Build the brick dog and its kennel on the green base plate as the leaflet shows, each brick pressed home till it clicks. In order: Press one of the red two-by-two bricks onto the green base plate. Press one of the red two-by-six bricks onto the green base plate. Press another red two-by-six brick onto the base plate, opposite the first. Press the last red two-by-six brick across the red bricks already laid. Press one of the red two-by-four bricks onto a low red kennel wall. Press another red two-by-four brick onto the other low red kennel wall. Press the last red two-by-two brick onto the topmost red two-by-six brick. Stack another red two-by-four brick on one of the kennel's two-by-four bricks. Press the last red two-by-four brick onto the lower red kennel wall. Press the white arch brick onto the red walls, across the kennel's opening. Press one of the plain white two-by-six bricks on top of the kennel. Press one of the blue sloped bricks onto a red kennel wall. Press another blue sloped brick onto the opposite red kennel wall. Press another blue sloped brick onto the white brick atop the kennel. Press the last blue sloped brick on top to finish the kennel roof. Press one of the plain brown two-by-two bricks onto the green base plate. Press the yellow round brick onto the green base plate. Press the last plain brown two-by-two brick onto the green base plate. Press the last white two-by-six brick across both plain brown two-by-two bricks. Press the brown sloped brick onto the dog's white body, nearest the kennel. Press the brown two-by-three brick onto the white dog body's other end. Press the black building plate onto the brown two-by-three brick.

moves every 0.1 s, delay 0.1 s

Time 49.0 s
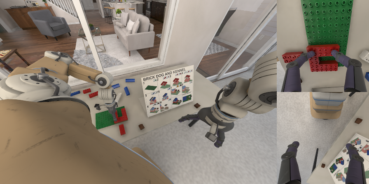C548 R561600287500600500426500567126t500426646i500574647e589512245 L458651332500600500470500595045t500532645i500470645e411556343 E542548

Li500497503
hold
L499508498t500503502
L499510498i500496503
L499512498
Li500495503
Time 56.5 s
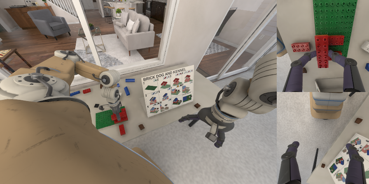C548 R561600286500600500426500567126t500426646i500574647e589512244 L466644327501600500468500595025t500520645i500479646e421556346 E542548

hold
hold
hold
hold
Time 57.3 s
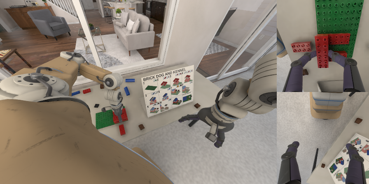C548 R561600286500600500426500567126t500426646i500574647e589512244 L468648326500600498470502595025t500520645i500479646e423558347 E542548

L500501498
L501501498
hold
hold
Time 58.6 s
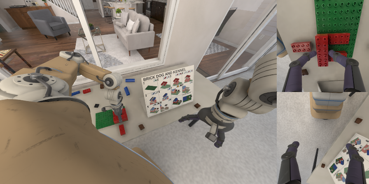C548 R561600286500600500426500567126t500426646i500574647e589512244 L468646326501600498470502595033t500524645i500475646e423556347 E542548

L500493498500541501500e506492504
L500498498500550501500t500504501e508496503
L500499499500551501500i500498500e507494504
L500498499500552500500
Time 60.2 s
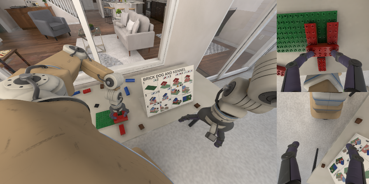C548 R561600287500600500426500567126t500426646i500574647e589512245 L468646327499600501595500530046t500530645i500468645e427553350 E542548

hold
L499509498t500508503i500497504
L500502498t500508503
L501494498t500509503i500496503
L502487498t500509502i500494502
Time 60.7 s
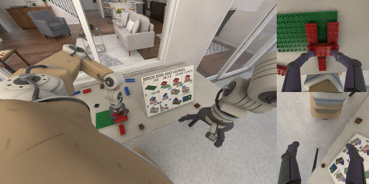C548 R561600287500600500426500567126t500426646i500574647e589512244 L468645326499600500595501530045t500531646i500470647e427552350 E542548

L501483498t500507501i500494501e504489502
L501488498t500500499i500498499e503491502
L500494498t500496498i500501498e501495501
L500498499t500495498
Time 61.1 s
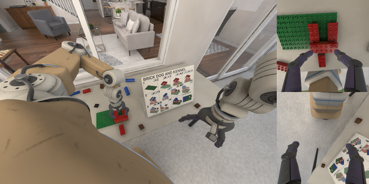C548 R561600286500600500426500567126t500426646i500574647e589512244 L468641326499600500595501530059t500540648i500464649e429549350 E542548

Lt500497499
B499501499
B498509489
B496521473
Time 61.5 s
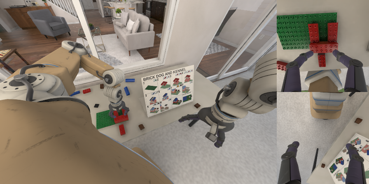C548 R561600286500600499426500567126t500426646i500574647e589512244 L468641326499600500595501530053t500535646i500466647e429549350 E542548

B495531461
B495534457
B495527464
B497516479
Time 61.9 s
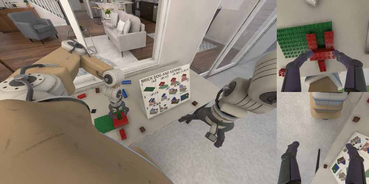C548 R561600286500600500426500567126t500426646i500574647e589512244 L468641326499600500595501530053t500535646i500466647e429549350 E542548

hold
hold
hold
hold
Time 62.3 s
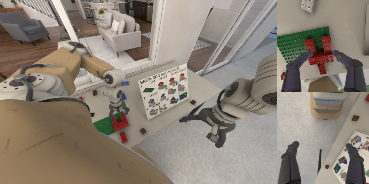C548 R562600286500600500426500567126t500426646i500574647e590512243 L469641325498600500595502530053t500535646i500466647e430549350 E542548

hold
hold
hold
hold
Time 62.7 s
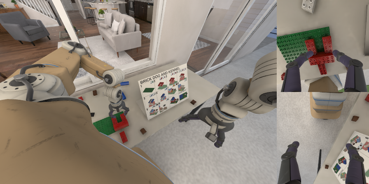C548 R561600286500600499426500567126t500426646i500574647e589512244 L468641326499600500595501530053t500535646i500466647e429549350 E542548

hold
L491498503500495500500t500498500i500502500
L481499508500490500500t500497500i500505499
L471499512500485500500t500489498i500516496
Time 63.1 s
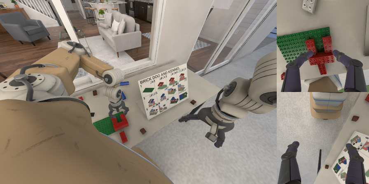C548 R561600286500600500426500567126t500426646i500574647e589512244 L467641326498600500594502533052t500535646i500466647e426549350 E542548

L464498516500480500500t500496499i500506499
L456498520501475500500t500489498i500515497
L450499523501473500500t500504501i500493502
L445499525500471500500
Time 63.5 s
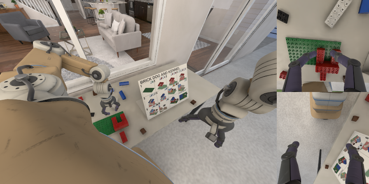C548 R561600286500600500426500567126t500426646i500574647e589512244 L452641334499600499581501559034t500527645i500477645e407545340 E542548

L445498525500470500500
L444498525501469500500
L444498525501470500500e479495473
L444498526501470500500e486499480
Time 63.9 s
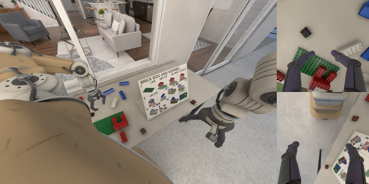C548 R561600286500600500426500567126t500426646i500574647e590512244 L428641345500600499547501588045t500531646i500470646e390540324 E542548

L445498526501470501500e493500488
L445498525501470501500e497500495
L445499524501470501500e500502501
L447499524501471501500
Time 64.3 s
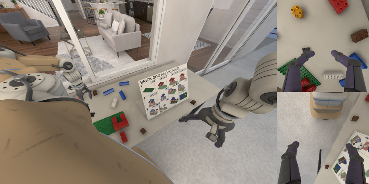C548 R561600286500600500426500567126t500426646i500574647e590512244 L403641357500600499503501600045t500531646i500469646e385539317 E542548

L451499523501473501500
L458499519501477501500
L465500516501480501500
L473503513501484501500
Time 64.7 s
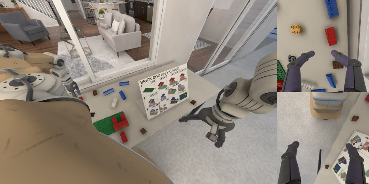C548 R561600286500600500426500567126t500426646i500574647e590512243 L381641367501600499462501593045t500531646i500469646e388541322 E542548

L480505510501488501500
L489503505501493501500
L497499500
L500498498500500501500
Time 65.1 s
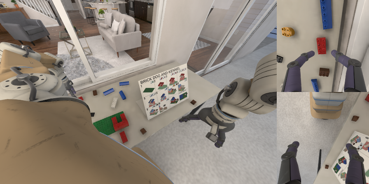C548 R561600286500600500426500567126t500426646i500574647e590512243 L372643372501600500446500584045t500531646i500469646e394543328 E542548

L501498498
hold
hold
hold
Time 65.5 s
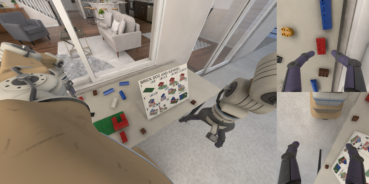C548 R561600286500600500426500567126t500426646i500574647e590512243 L372643372500600500446500584045t500531646i500469646e394543329 E542548

L501497498
hold
hold
hold
L501506498
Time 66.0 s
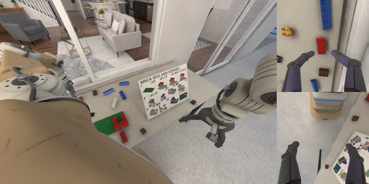C548 R561600286500600500426500567126t500426646i500574647e590512243 L372643372500600500446500584045t500531646i500469646e394543329 E542548

L501515497
L502520496501499500500
L501520496
L501516497
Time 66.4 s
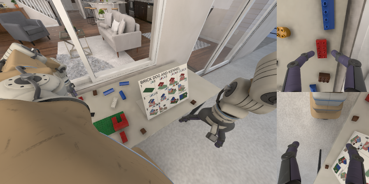C548 R561600286500600500426500567126t500426646i500574647e590512243 L372651371500600500445500583045t500531646i500469646e395545330 E542548

L501511497500499500500t500496500i500505500
L501505497
Lt500496500
Lt500496500i500504500
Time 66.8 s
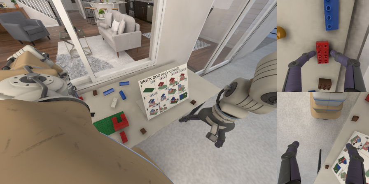C548 R561600286500600500426500567126t500426646i500574647e590512243 L373656371500600500444500583038t500528646i500473646e398547333 E542548

Lt500496500i500504500
Lt500496500i500504500
Lt500496500i500504500
Lt500496500i500504500
Lt500495499i500508498
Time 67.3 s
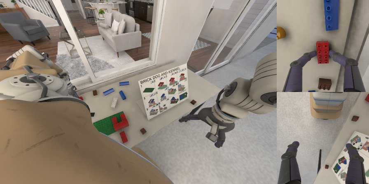C548 R561600286500600500426500567126t500426646i500574647e590512243 L373656371500600500444500583029t500523646i500477647e398547332 E542548

Lt500484494i500525490
Lt500474487i500539479
Lt500471485i500541476
L501496499t500470485i500542476
L501488499t500471486
L503480497500501500500
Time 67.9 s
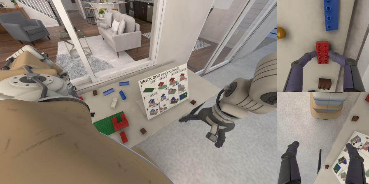C548 R561600286500600500426500567126t500426646i500574647e590512243 L373656371500600500444500583025t500520645i500479646e398547332 E542548

L515478491500507499500
Re497500502 L530480485500514499500e483483482
L542484479500520500500
L550489476499524500500
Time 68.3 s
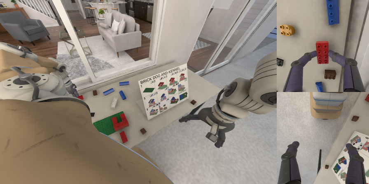C548 R561600286500600499426500567126t500426646i500574647e590512243 L379648368501600501453500588025t500520645i500479646e391541325 E542548

L555492475499527500500
L556494474500528500500
L557495474500527499500
L556495474499527499500
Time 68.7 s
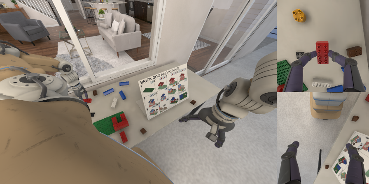C548 R561600286500600499426500567126t500426646i500574647e590512244 L399644359499600501486499599025t500520645i500479646e387536320 E542548

L556495474499528499500
L555495474499527499500
L557495473499528500500
L557495474499528500500
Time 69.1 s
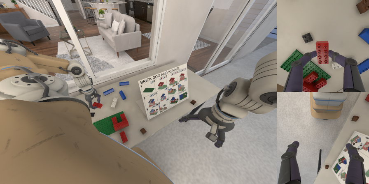C548 R561600286500600499426500567126t500426646i500574647e589512244 L423643348500600501527499596025t500520645i500479646e390538325 E542548

L557495474500528500500
L556495474500527500500e541520535
L550495477499524500500e546514533
L544495480499522500500e547513527
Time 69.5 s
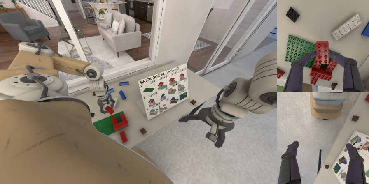C548 R561600286500600499426500567126t500426646i500574647e589512244 L448641337500600501565500576025t500520645i500479646e405546339 E542548

L538497481500519500500e546510522
L531499484500515500500e542504517
L521502489500511500500e529501511
L512504493499508500500e518501505
